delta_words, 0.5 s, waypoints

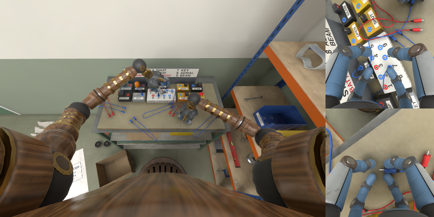R 194 881 410, 0 100 0, -21 0 98, 33, tips 0 -26 179, 27 0 178, 0 27 178, -26 0 179. L 3 715 596, 50 86 12, 23 0 -97, 57, tips 0 38 179, 38 0 179, 0 -38 179, -38 0 179. Base. Head 0 60. Camera 919, 0 87 50, 100 0 0

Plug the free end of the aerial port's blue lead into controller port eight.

R left 1 down 1 tipaway 0 open 2t500498501i500500500m500500500r498500501 L left 15 up 13 near 88 tipaway 1 cw 13 tipright 14 open 1t500500500i501500500m500500500r499500500 B500500500 E501500
